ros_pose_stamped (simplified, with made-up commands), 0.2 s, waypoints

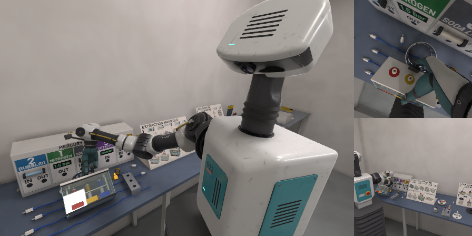R 449 -512 126, -6 81 -59, 24 -56 -80, 96, tips 15 -12 123, 24 106 124, 6 106 125, -10 40 66, -21 39 60. Base. Camera 246 242 685, -29 -90 -33, -96 29 7
pose: {position: {x: 0.4490, y: -0.5120, z: 0.1259}, orientation: {x: -0.882, y: -0.119, z: -0.029, w: 0.455}}
gripper: {position: 0.0960}
thumb: {thumb_x: 0.0150, thumb_y: -0.0123, thumb_z: 0.1230}
index: {index_x: 0.0239, index_y: 0.1059, index_z: 0.1241}
middle: {middle_x: 0.0064, middle_y: 0.1063, middle_z: 0.1251}
ring: {ring_x: -0.0099, ring_y: 0.0398, ring_z: 0.0659}
little: {little_x: -0.0210, little_y: 0.0387, little_z: 0.0597}
base: {forward: 0.0000, left: 0.0000, turn_left: 0.000}

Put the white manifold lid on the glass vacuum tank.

pose: {position: {x: 0.4447, y: -0.5041, z: 0.1189}, orientation: {x: -0.882, y: -0.118, z: -0.029, w: 0.455}}
thumb: {thumb_x: 0.0151, thumb_y: -0.0120, thumb_z: 0.1225}
index: {index_x: 0.0238, index_y: 0.1057, index_z: 0.1239}
middle: {middle_x: 0.0063, middle_y: 0.1062, middle_z: 0.1247}
little: {little_x: -0.0207, little_y: 0.0388, little_z: 0.0598}
base: {forward: -0.0001, left: 0.0000, turn_left: 0.000}
